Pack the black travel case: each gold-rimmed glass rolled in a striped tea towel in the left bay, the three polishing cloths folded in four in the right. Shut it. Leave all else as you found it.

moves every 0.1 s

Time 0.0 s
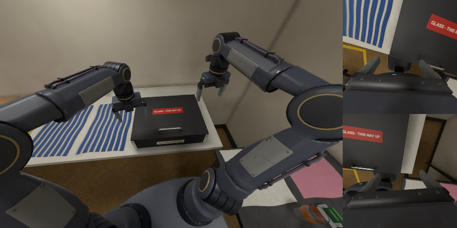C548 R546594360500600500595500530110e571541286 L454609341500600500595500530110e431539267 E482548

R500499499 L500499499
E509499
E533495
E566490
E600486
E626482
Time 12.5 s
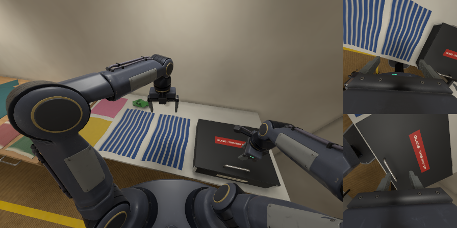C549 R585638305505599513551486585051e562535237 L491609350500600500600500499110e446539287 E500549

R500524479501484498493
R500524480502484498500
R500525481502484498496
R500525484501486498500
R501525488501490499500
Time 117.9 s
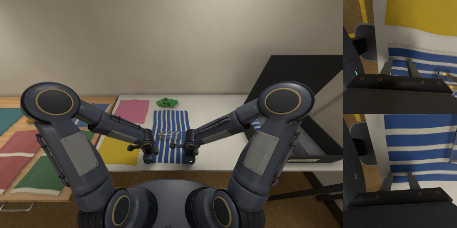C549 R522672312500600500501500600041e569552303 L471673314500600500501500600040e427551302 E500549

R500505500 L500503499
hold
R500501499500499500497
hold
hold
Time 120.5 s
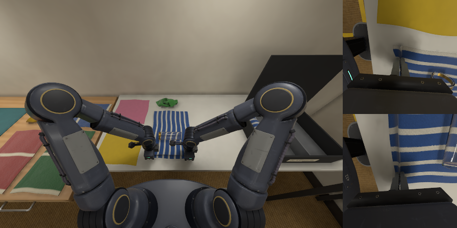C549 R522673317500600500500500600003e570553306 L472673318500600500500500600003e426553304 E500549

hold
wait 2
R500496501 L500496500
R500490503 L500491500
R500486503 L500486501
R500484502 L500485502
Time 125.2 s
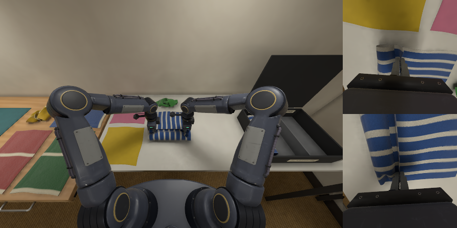C549 R522666358499600500500500600003e573564315 L471666358500600499500501600003e424562313 E500549

R500505505500500499521 L499506506500500500524
R500503506 L500503506501500500500
R499502506500500500523 L500502506501500500515
R500502506 L501502507
R500502506501500500529 L500502508
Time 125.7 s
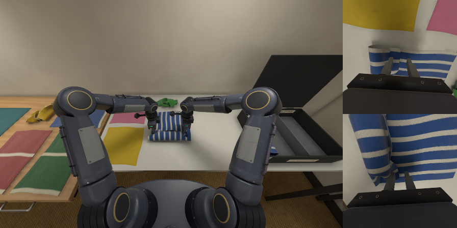C549 R522668361500600500500500600026e572567317 L471668361500600500500500600038e425565316 E500549

R500502509 L500502511
R500502511500500500500 L500502514
R500502514 L500500516e501512509
R500500515 L500496515500500500503
R499493513 L500486510
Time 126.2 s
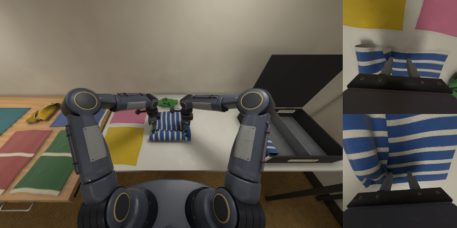C549 R523668368500600499500501600041e571570320 L471668369500600500500500600038e425569319 E500549

R500484509 L500475505
R501476504 L501470500501502500500
R501470502501500500512 L503472494501505500500
R505466499 L506476487502510501500
R511466497500500500529 L508481482503515501500
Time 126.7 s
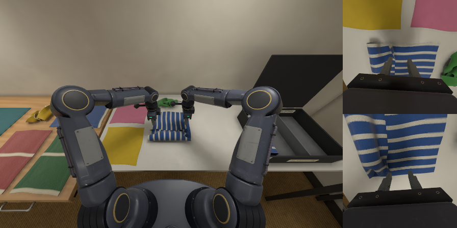C549 R524654370500600500500500600053e572565316 L473654367499600502511498599041e425562314 E500549

R516467496 L510484479504517501500e495488487
R518468495500500500526 L510486478504517501500
R519467495 L510486478503517501500
R519467495500500500511 L511485478503517501500
R516473496e510493488 L509488482503514501500
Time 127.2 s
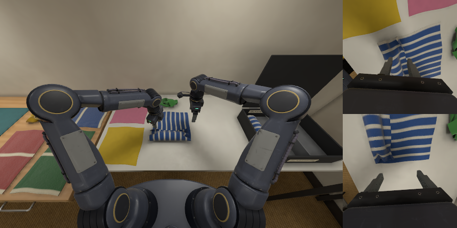C549 R534637368500600501500499600095e577558307 L478647356500600509541492591041e423555306 E500549

R511482496 L506492487502510501500
R506491498 L502496493501506500500
L500498497
hold
R499499499
hold
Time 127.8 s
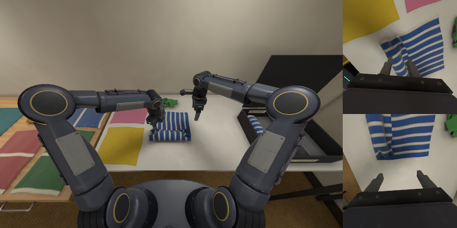C549 R536634368500600500500500600095e579557305 L479645353500599511547491588041e423554303 E500549

hold
L502500497501503501500
L505502494501507502506
L507504491502512503500
L509505489503515503510
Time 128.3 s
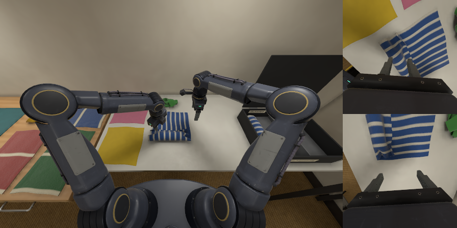C549 R536634368500600500500500600095e579557305 L481647351498599513558491581041e424553304 E500549

L510505489504516503500
L511506488504517504507e504502504
L510506488504518504500
L510506489504517504504
L511505489503517504500
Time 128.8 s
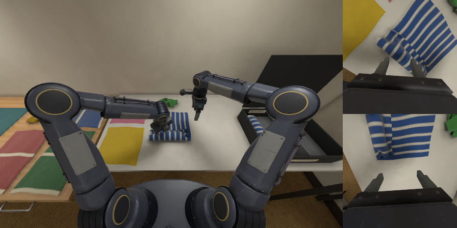C549 R536634368500600500500500600095e579557305 L487650345497598521581490558059e427553305 E500549

L511506488503517504504
L511506488504517504500
L510505488504517504505
L510505488503517504500
L510506488503517504504
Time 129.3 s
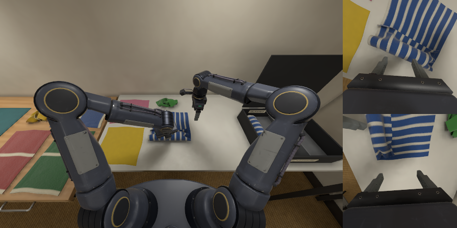C549 R536634368500600500500500600095e579557305 L493653340497596528596495529072e431553306 E500549

L511506489504517504500
L511506489504517504503e507503506
L510507489503516503500
L508510491502513503500
L505517495502508502500
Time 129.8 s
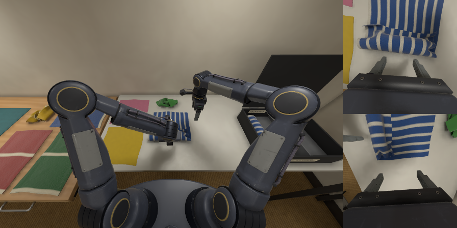C549 R536634368500600500500500600095e579556305 L497657335500594533600499503075e436554309 E500549

L502523499501504501500
L500522502
L500518504
L500510505
L500502506
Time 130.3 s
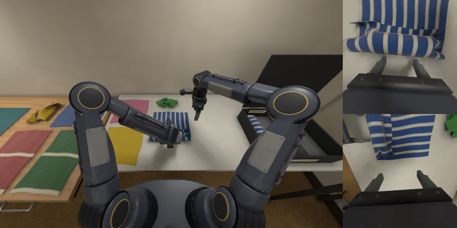C549 R536634368500600500500500600095e579556304 L498667336500594534600500499075e440559315 E500549

L499497507
L499495507
L499494507
L500494507
L500494507
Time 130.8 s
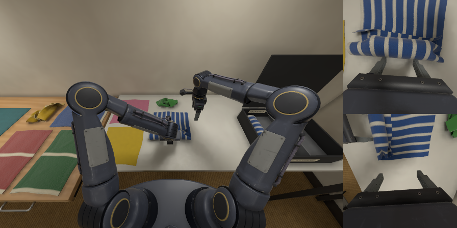C549 R536634368500600500500500600095e579556305 L498665341500594534600500500075e439559315 E500549

L500494508
L499494511
L499495512
L500496512
L500496513e496505505
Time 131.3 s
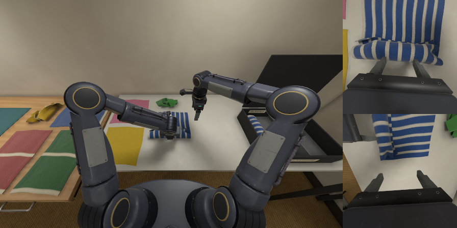C549 R536634368500600500500500600095e579556305 L498662347500594534600500500075e437559315 E500549

L500497514
L499498515
L499497516
L499498516
L499498515
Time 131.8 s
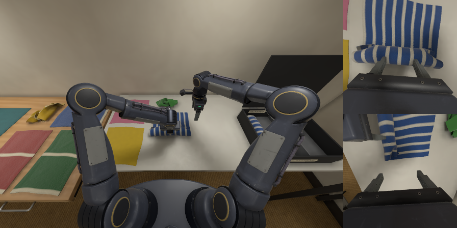C549 R536634368500600500500500600095e579557305 L498661356500594534600500499075e436562317 E500549

L499498515
L499499515
L499500514
L499501513
L499501512
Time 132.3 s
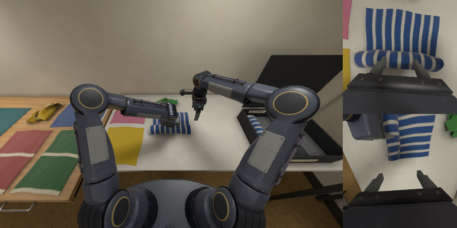C549 R536634368500600500500500600095e579557305 L498659364500594534600500500075e436564318 E500549

L499502510
L499503509
L499503507
L499503506
L499503503
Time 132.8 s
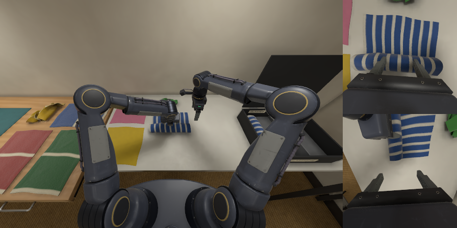C549 R536634368500600500500500600095e579557305 L498659368500594534600500500075e436565320 E500549

L499503500
hold
hold
L499500498e497503502
L499497497
L500492493
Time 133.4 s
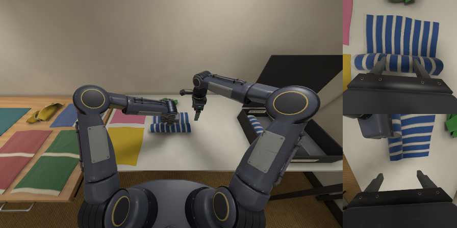C549 R536634368500600500500500600095e579557304 L498659368500594534600500500075e435566320 E500549

L500488488
L500489476
L500494466
L500503464
L500511468
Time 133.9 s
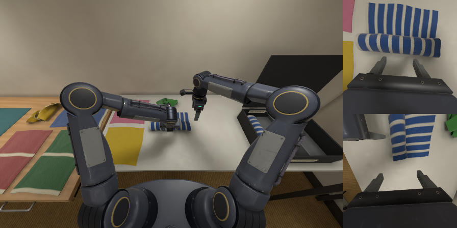C549 R536634368500600500500500600095e579557305 L498657354500594534600500500075e435559314 E500549

L500519481e504505505
L500523493e505511511
L499522501e505513512
L500516504
L500508505
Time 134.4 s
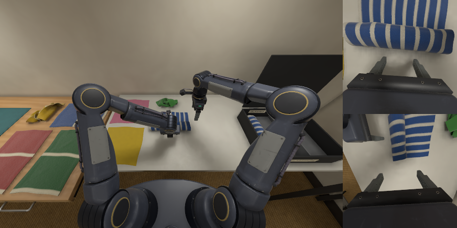C549 R536634368500600500500500600095e579556304 L498667352500594534600500500075e437563318 E500549

L500501505
L499497506
L499495507
L500494507
L500494507
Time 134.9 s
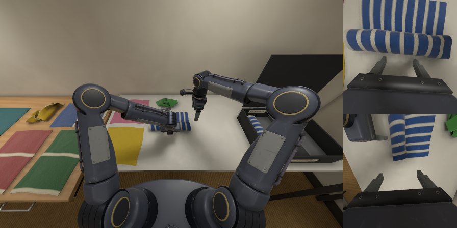C549 R536634368500600500500500600095e579556304 L498665356500594534600500500075e437564319 E500549

L499494508
L499494509
L500494511
L500495512
L500495513
